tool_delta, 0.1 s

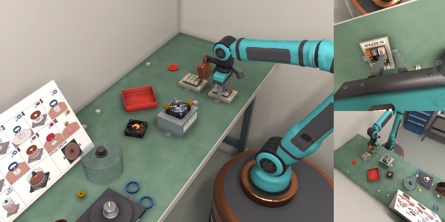R 237 968 1269, 1 100 3, -54 3 -84, 30. Base. Camera 1817, 0 65 76, 100 1 0

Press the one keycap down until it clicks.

R500501502496501500499 B500500500
